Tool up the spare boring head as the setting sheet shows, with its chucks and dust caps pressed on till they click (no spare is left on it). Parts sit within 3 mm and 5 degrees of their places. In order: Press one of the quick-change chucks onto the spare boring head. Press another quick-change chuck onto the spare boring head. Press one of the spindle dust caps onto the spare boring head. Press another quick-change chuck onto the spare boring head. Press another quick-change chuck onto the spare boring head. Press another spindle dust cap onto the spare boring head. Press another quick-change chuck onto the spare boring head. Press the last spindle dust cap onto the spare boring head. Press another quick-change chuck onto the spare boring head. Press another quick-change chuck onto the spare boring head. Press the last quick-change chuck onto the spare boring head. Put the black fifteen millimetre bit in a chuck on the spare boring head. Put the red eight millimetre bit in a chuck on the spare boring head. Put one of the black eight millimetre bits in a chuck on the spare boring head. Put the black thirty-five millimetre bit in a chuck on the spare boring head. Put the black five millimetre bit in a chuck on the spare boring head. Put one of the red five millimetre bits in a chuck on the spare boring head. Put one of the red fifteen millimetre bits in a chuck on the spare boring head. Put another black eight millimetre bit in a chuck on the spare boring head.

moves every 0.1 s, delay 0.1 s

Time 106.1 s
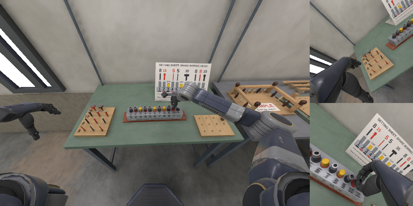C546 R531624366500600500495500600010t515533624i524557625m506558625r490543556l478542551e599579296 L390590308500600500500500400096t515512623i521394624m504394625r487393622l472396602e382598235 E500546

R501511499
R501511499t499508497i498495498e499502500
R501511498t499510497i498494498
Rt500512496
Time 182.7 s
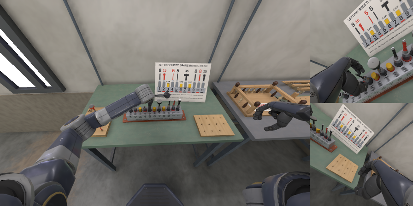C546 R609589308500600500500500600036t515521625i524572626m507572625r490540566l479540559e619588224 L491620363500600506504506400032t515477624i523430626m507429625r490459564l478460558e422593304 E500546

L490469497r500501501e495485505
L479470492r500501501l501501501e485487500
L467476487e475494492
L458489483e469504482
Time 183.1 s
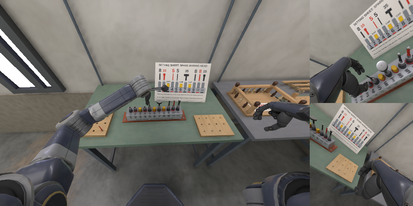C546 R609589308500600500500500600036t515521625i524572626m507572625r490540566l479540559e619588224 L486608362500600506504506400032t515477624i523430626m507430625r490460566l479460560e418588305 E500546

L454502480499500500500e466511474
L454508479498500500500e466514469
L455508479e469514466
L455508479498500500500e471514463
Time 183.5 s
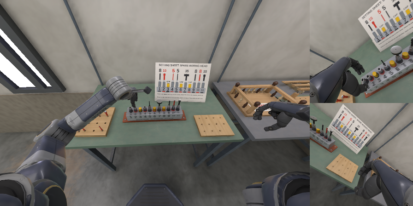C546 R610589308500600500500500600036t515521625i524572626m507572625r490540566l479540559e619588224 L467607354500600505504505400032t515477624i523430626m507430625r490460566l479461560e404592294 E500546

L455508479e474514460
L455508479498500500500e477513458
L455508479e481512456
L454508479e486511455
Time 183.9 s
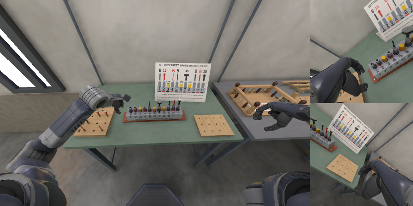C546 R610589308500600500500500600036t515521625i524572626m507572625r490540566l479540559e619588224 L447611345500600503504503400032t515477624i523430626m507430625r490460566l479461560e392598276 E500546

L455508480498500500500
L455509480
L457511481
L467519484499500501500e503512462
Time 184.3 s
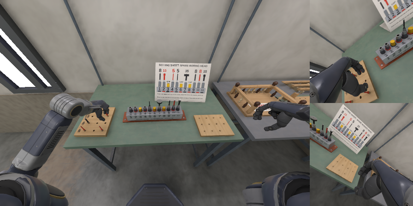C546 R610589308500600500500500600036t515521625i524572626m507572625r490540566l479540559e619588224 L427615336500600501504501400032t515477624i523430626m507430625r490460566l479461560e387604255 E500546

L479525489e507512470
L489522495
L496516498500500500500
L498509499
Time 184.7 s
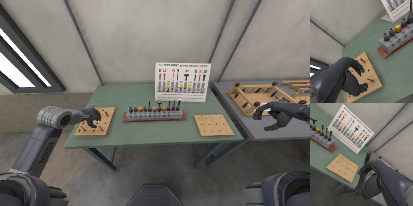C546 R610589309500600500500500600036t515521625i524572626m507572625r490540566l479540559e619588224 L417624332500600500504500400032t515477624i523430626m507430625r490460566l479461560e390610242 E500546

hold
hold
hold
L501512500t500495500i500505500m500505500
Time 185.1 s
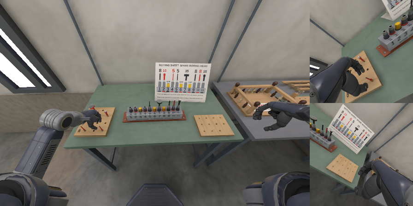C546 R610589308500600500500500600036t515521625i524572626m507572625r490540566l479540559e619588224 L416627331500600500504500400032t515477624i523430626m507430625r490460566l479461560e391611240 E500546

L501524501
L501528500i500506500m500505500
L500526499t500496500i500506500m500505500
L500520499i500506500m500505500e507506492
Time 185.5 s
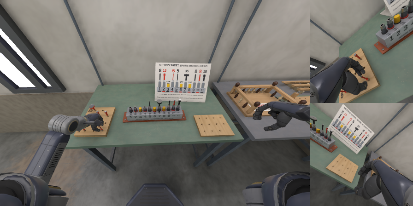C546 R610589308500600500500500600036t515521625i524572626m507572625r490540566l479540559e619588224 L417637332500600500504500400021t515472624i523436626m507435625r490460566l479461560e395615237 E500546

L500514499t500496500i500506500m500505500
L500509499t500496500i500506500m500505500
L499506499t500496500i500506500m500505500
Lt500496500i500506500m500505500
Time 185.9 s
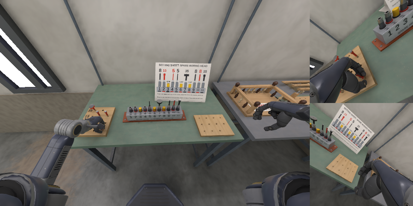C546 R610589308500600500500500600036t515521625i524572626m507572625r490540566l479540559e619588224 L417643332500600500504500400010t515467624i524443626m507442625r490460566l479461560e398617235 E500546

Lt500496500i500505499m500505500
Lt500496500i500501499m500501500
Lt500499500i500503499m499502499
Lt500495498i499504499m499504498r500499499l500500499
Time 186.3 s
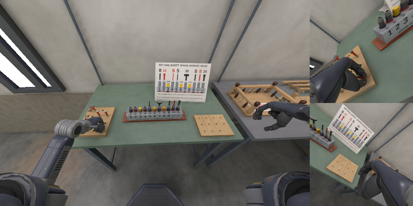C546 R610589308500600500500500600036t515521625i524572626m507572625r490540566l479540559e619588224 L417643332500600500504500400003t515464625i524447625m507444626r490460566l479461560e399618234 E500546

Lt500493498i499505499m499505498r500500497l500500497
Lm500505498
Lt500494498r500500497l501500497
L500498499t500494498i499503499m500506498r500500497l501499497
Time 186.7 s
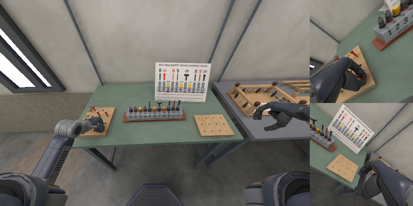C546 R610589308500600500500500600036t515521625i524572626m507572625r490540566l479540559e619588224 L417643332500600500504500400000t515463624i524449625m506445626r490460563l479461557e399618234 E500546

L500492499r500500497
L500484499r500500497l500500498
L500474499t500493498l500500498
L500465499
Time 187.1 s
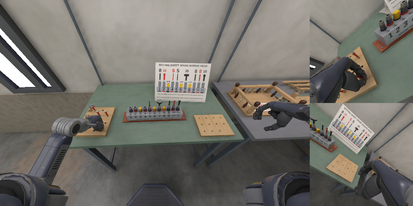C546 R610589308500600500500500600036t515521625i524572626m507572625r490540566l479540559e619588224 L417638332500600500504500400000t515463624i524450625m506446626r491460560l479460554e397617236 E500546

L500457499r499499499l500499499
L502453501e477476523
L512455505501500500500e479473530
L522461509r500499499l500499499e485476537
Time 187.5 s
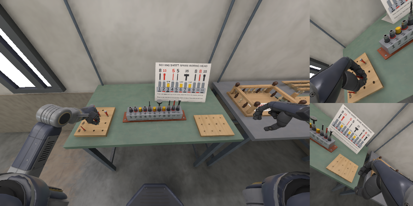C546 R610589308500600500500500600036t515521625i524572626m507572625r490540566l479540559e619588224 L418619333500600501504501400000t515463624i524450625m506446626r490459558l479460553e389609244 E500546

L533474513501500500500e494482542
L541487517e502487544
L544495519501500500500e509490544
L545498519502500500500e514492543
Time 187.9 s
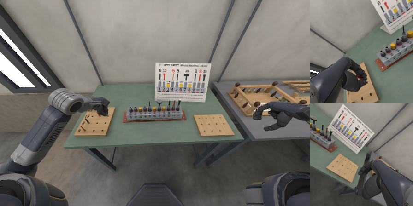C546 R610589308500600500500500600036t515521625i524572626m507572625r490540566l479540559e619588224 L433609339500600502504502400000t515463624i524450625m506446626r490459558l478459552e386600262 E500546

L545500519e517493542
L545500519502500500500e521492541
L545499519e524491539
L545499519e527491537
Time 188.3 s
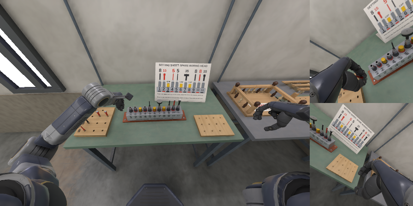C546 R610589308500600500500500600036t515521625i524572626m507572625r490540566l479540559e619588224 L454609348499600504504504400000t515463624i524450625m506446626r490459558l478459552e394596281 E500546

L545500519502500500500e529492534
L543500518e530492530
L537501515e528493524
L530502512501500499500e524495518
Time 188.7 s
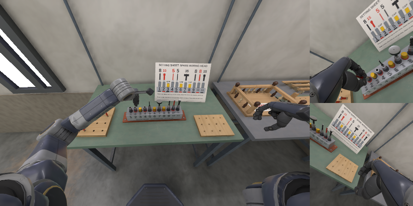C546 R610589308500600500500500600036t515521625i524572626m507572625r490540566l479540559e619588224 L474609357499600505504505400000t515463624i524450625m506446626r490459558l478459552e407592297 E500546

L520503508
L511504505
L504502502
L500500499
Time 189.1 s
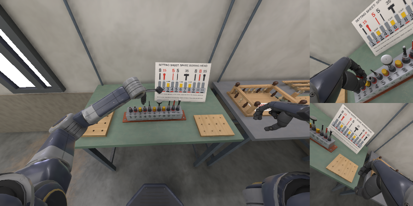C546 R609589308500600500500500600036t515521625i524572626m507572625r490540566l479540559e619588224 L482611361500600506504506400000t515463624i524450625m506446626r490459558l478459552e415590303 E500546

hold
hold
L499500499
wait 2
L498500499t499493498i500501500m500506497r500499500
hold
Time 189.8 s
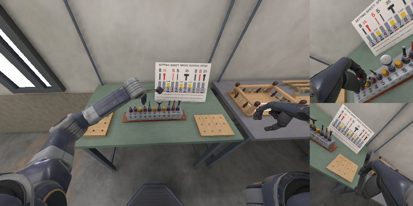C546 R610589308500600500500500600036t515521625i524572626m507572625r490540566l479540559e619588224 L482611361500600506504506400000t515463624i524450625m506446626r490459558l478459552e415590303 E500546

hold
hold
L500507503
L501515507
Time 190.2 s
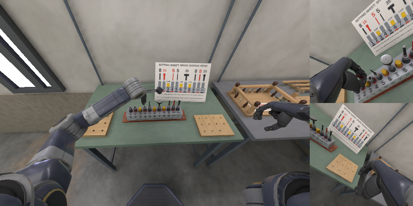C546 R610589308500600500500500600036t515521625i524572626m507572625r490540566l479540559e619588224 L482611361500600506504506400000t515463624i524450626m507446626r490458558l478459552e415590302 E500546

L501515504
L500511500
L499507499
L498505499
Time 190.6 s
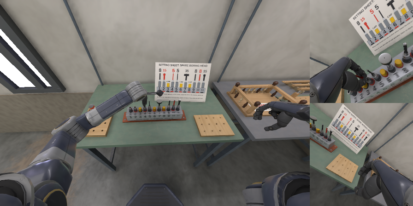C546 R610589308500600500500500600036t515521625i524572626m507572625r490540566l479540559e619588224 L483617363500600506504506400000t515463624i524450626m507446626r490458558l478459552e416593301 E500546

L498504499
L499503499
hold
L499500499
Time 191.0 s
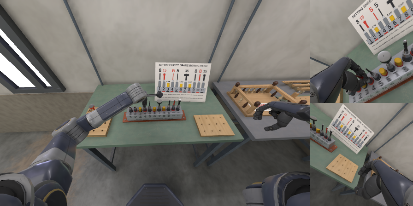C546 R610589308500600500500500600036t515521625i524572626m507572625r490540566l479540559e619588224 L483619363500600506504506400000t515463624i524450626m507446626r490458558l478459552e416594301 E500546

hold
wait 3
L499504499
L500508499e499501499
hold
